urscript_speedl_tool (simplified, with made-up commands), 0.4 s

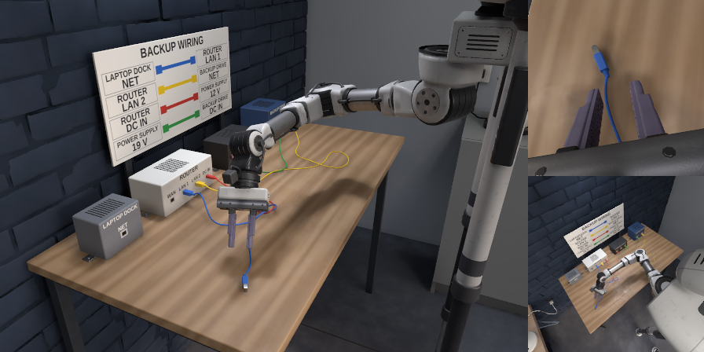R -57 531 773, -7 80 -59, -99 0 12, 29. Base. Camera 597, 0 43 90, 100 1 0

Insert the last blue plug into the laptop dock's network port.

speedl(in_tool([0.015, -0.011, 0.046, 0.16, 0.01, -0.22]), a=5)
rq_move(188)
set_base([0.000, 0.000, 0.000])
